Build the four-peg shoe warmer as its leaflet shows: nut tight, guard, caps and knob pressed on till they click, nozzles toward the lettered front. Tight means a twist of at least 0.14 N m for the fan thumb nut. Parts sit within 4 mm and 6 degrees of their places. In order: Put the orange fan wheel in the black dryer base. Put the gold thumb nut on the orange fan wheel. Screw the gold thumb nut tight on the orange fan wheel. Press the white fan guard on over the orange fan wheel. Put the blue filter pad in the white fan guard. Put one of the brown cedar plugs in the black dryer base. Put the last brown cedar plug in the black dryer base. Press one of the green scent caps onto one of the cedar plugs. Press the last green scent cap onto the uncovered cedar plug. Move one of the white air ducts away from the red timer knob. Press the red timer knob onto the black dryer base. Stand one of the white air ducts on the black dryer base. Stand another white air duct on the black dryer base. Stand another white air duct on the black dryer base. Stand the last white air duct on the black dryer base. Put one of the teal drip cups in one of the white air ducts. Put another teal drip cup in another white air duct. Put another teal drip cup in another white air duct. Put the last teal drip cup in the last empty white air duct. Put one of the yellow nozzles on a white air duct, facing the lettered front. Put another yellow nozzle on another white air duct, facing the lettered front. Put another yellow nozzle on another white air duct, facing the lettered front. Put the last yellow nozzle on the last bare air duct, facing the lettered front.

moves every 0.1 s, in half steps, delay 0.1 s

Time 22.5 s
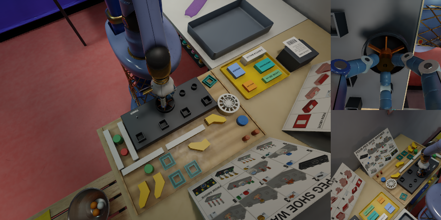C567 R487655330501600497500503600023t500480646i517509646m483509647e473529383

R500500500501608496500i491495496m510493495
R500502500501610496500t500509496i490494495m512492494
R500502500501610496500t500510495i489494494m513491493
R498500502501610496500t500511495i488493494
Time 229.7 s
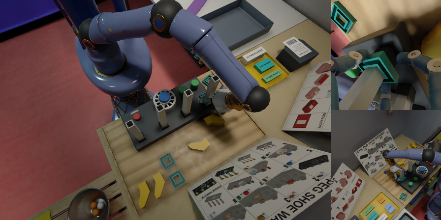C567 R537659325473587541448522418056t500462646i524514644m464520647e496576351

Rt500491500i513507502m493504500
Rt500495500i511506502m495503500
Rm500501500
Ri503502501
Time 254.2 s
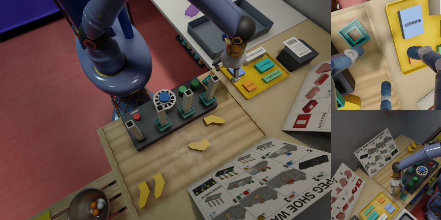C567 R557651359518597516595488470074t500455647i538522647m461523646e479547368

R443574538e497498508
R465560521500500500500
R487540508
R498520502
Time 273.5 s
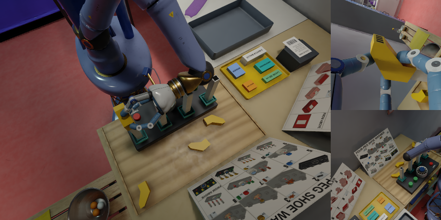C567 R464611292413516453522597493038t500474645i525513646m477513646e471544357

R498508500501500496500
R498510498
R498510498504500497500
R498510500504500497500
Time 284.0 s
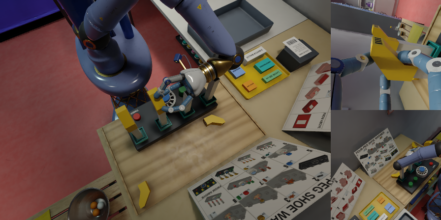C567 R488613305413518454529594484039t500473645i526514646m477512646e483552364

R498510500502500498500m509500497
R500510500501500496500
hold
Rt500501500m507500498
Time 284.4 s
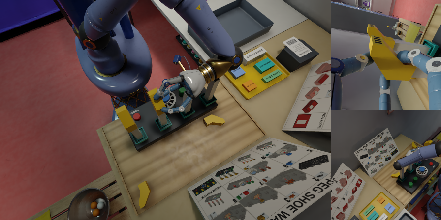C567 R488615305414521454531594486038t500473645i526513646m478512645e483552364

R500500500
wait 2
Ri490499497
Rm506499499
hold
Ri492499498m504499499
Rt500501500i497500499m502500499
Rt500499500i501500500m500500499
Rt500498500i501501500m499501500
Rt500498500i501501500m498501500
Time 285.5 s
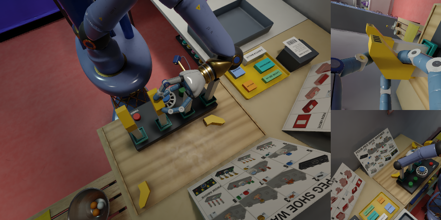C567 R488615305414522454532594486041t500471646i527514646m477513645e483552363

Rt500497500i501502500m498502500
Ri502501500m498502500
Ri501501500
Rt500499500m497502500
Rt500498501i500501500m496502501
R502498502500500502500
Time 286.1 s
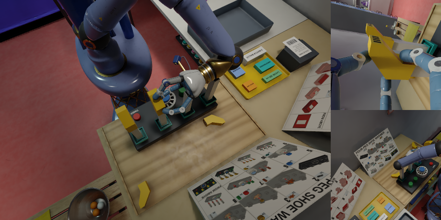C567 R488615305414522454532594486048t500468646i529516646m473516646e483552363

R511492507502498502500i501501500
R524484511506494499500
R542476508514490496500
R552474495522486495500t500499500i501501500m498501500
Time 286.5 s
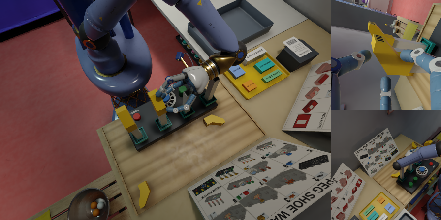C567 R492613307416524452533594490051t500466647i529517646m471517646e483551364

R549488459533478493500
R536506424545470492500
R514524409557462490500
R494538410567458489500
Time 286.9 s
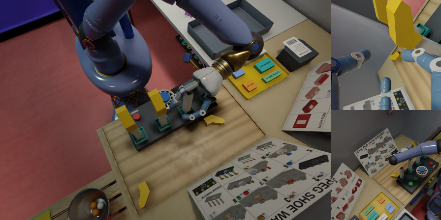C567 R502613296426543448536590524054t500465647i530517646m470517646e481551360

R479544422571458486500
R473546433570458484500
R466548442568458478500
R460550447567460473500
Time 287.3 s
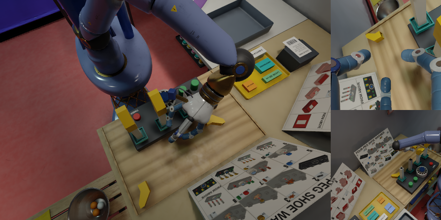C567 R498624281446574460528560575054t500465647i530517646m469518646e470546349

R455554450562462469500
R449560453560462467500
R438574458560460465500
R430584463558462466500
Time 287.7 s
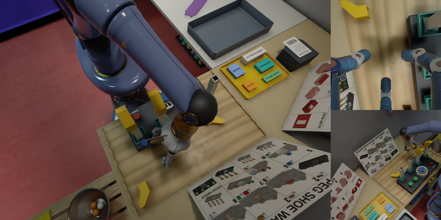C567 R489637271471595489511514598054t500465647i530517646m469518646e456545335

R428588474547468473500
R435586483536474481500
R458566492523484489500
R481544497513492494500
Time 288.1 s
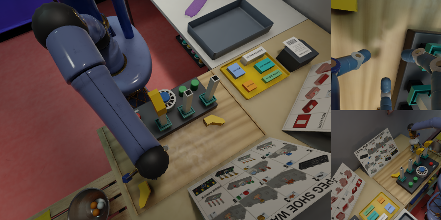C567 R475655267487598516489482598054t500465647i530517646m469518646e444554319

R494522499506496497500
hold
hold
hold
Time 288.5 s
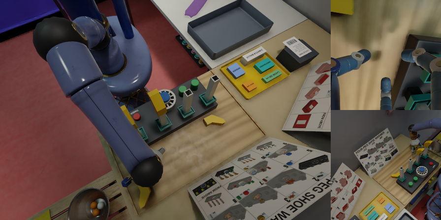C567 R474660267489597520485478597054t500465647i530517646m469518646e442558314

B500496500
B500485500
B500472500
B500463501
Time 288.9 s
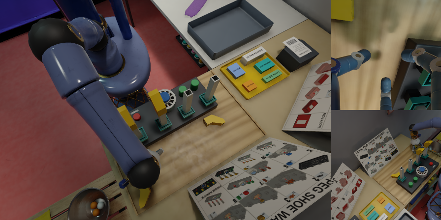C567 R470659265489597520486479597054t500465647i530517646m469518646e439558313

B501462501
B501468500
B500480500
hold
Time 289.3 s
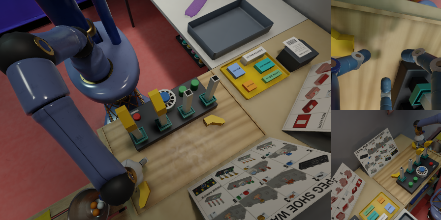C567 R457660258489597520486478597054t500465647i530517646m469518646e426558306

hold
hold
hold
hold
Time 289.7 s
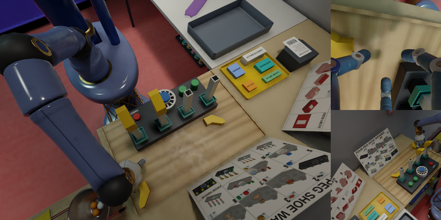C567 R457659258489597520485478597054t500465647i530517646m469518646e425558305

hold
hold
hold
R500512498
R499522490
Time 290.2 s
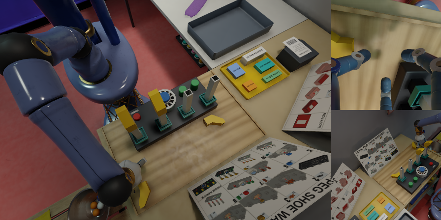C567 R457660258489597520485479597054t500465647i530517646m469518646e425558305

R497520466501500504500
R502510443501500506500
R522490426501500504500
R539474420
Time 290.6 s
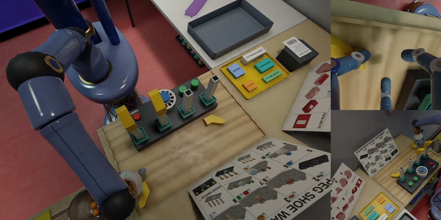C567 R457663249486597521486477596054t500465647i530517646m469518646e427566300

R547486433500500498500
R546510451497500494500
R532524471
R518526485
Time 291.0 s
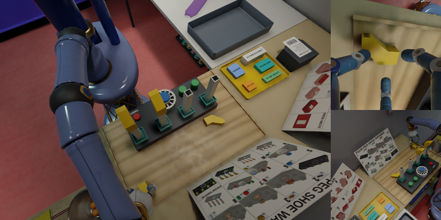C567 R467662235488597520486478597054t500465647i530517646m469518646e436585294

R507518495500500498500
hold
hold
hold
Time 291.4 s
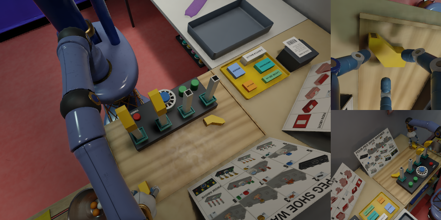C567 R469665234489597520486478597054t500465647i530517646m469518646e438592293

R500508498
R500516498
R500528498
R500534498498500500500t500503500i498499500m502499500
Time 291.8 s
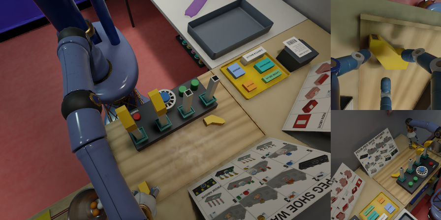C567 R469667234489597520486478597054t500465647i530517646m469518646e438593293

R500530498t500505500i496498500m504498500
R500520500
R500510500t500502500i499499500m501499500
Rt500505499i495497499m505497499
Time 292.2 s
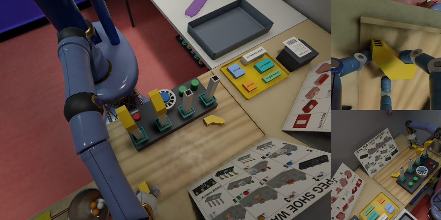C567 R469673234489597519486479597046t500470647i527516646m473516646e438596292

Rt500508497i490494497m510494497
Rt500509497i489494496m511494496
Rt500507498i488494496m510495497
Ri487494496m510498497
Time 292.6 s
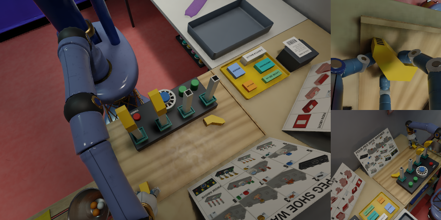C567 R469673234489597519486479597037t500477645i526514646m476511645e438595292

Rt500503499m510499497
Ri488495496m510500497
hold
Rm511501497
R500494500t500502500i489496497m509502498
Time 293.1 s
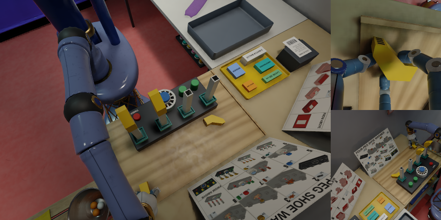C567 R469673234489597519486479597037t500477645i526514646m476511645e438595292

R500480502t500501500i490497497
R500460502t500500501i490497497m507502498
R498438500t500499500i491497497
R498438500m506502499
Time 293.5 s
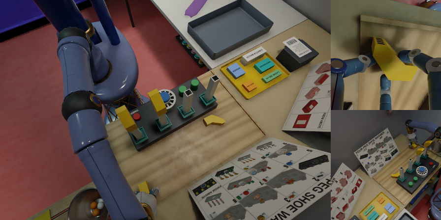C567 R469669234489597519486479597038t500476645i526514647m477513645e438593293

R500452502i491498497
R500472502t500499500
hold
Rm506500498
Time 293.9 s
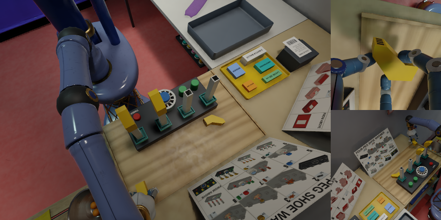C567 R469658234489598519486479597039t500475645i526514646m476514646e438589294

hold
hold
Ri492499498 B500502500
B500507500
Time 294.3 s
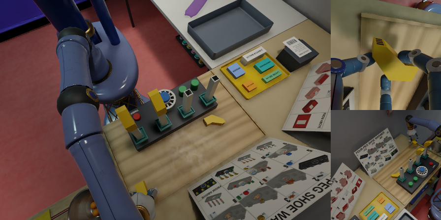C567 R469658234489597519486479597039t500475645i526514646m476514646e438589294

B500516500
B500524500
B500532500
B500539500
